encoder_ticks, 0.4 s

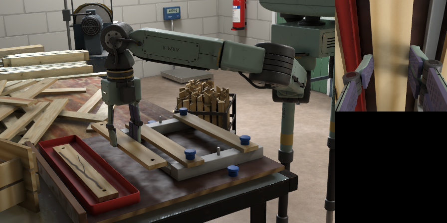R joints -44 110 83 80 71 100 50, 790 15 85, 1 0 -100, -100 -2 -1, 45. Torso joints 510. Camera 1198 1013 474, -45 -84 -29, -88 48 -4
1544,3302,2992,2958,2859,3181,2621,45,510

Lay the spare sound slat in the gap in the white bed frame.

1438,3330,2921,3129,2801,3189,2540,36,510
